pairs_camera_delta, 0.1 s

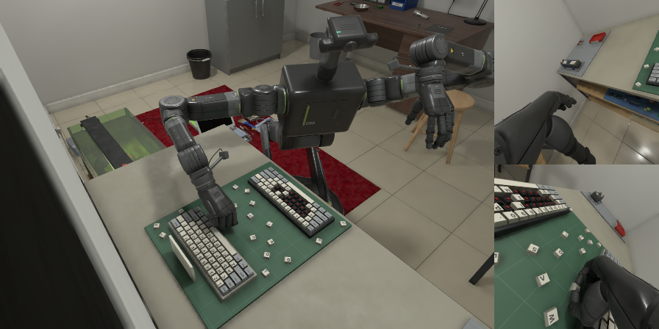R -71 179 938, -3 79 61, 73 44 -53, 4, tips 17 32 107, 18 59 108, 7 43 73, -10 40 65, -21 39 59. L 490 -91 876, 2 76 65, -13 -64 76, 96, tips 15 12 123, 21 -106 124, 4 -106 125, -13 -107 122, -28 -104 102. Base. Camera 754, -2 -76 -65

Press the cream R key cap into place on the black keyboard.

R: position x=+17 y=-17 z=-10 rotation rx=-0.1 ry=-5.3 rz=-4.5 grip=-4 thumb thumb_x=+0 thumb_y=+4 thumb_z=-1 index index_x=+0 index_y=-3 index_z=-1 middle middle_x=+0 middle_y=+0 middle_z=-3 ring ring_x=+0 ring_y=+0 ring_z=-2 little little_x=+0 little_y=+0 little_z=-2 | L: position x=+0 y=+0 z=+0 rotation rx=-0.1 ry=+0.0 rz=+0.0 | base forward=+0 left=+0 turn_left=+0.0
